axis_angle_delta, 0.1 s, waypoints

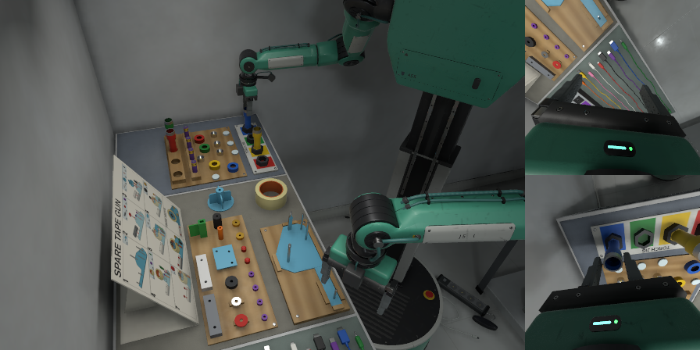R 24 -691 104, 0 -5 -100, 63 78 -4, 42. L 652 31 253, 0 0 -100, 0 100 0, 110. Base. Camera 1105 118 929, -62 -42 -66, -57 82 1

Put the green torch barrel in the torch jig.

right position: 1.3 -0.9 5.6; rotation: -0.21 -0.59 0.78 0.7; gripper: 4.6
left position: -0.1 0.0 0.0; rotation: -0.74 -0.68 0.03 0.1
base: 0.0 0.0 0.1
